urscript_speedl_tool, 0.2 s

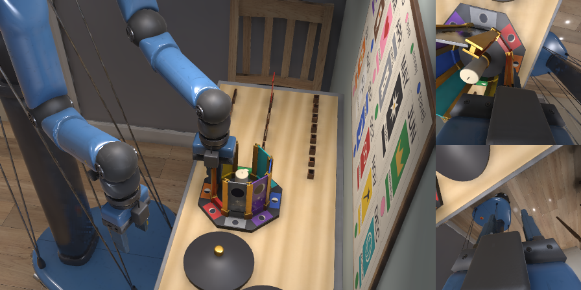R -186 873 639, 0 100 0, -50 0 -86, 54. L -11 907 839, 0 100 0, -98 0 19, 6. Base. Camera 989, 0 69 72, 100 0 0

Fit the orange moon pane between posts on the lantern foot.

speedl(in_tool([0.000, 0.000, 0.000, 0.00, 0.00, 0.00]), a=5) # right
rq_move(108) # right
speedl(in_tool([0.001, 0.000, -0.004, 0.00, 0.00, 0.00]), a=5) # left
rq_move(207) # left
set_base([0.000, 0.000, 0.00])
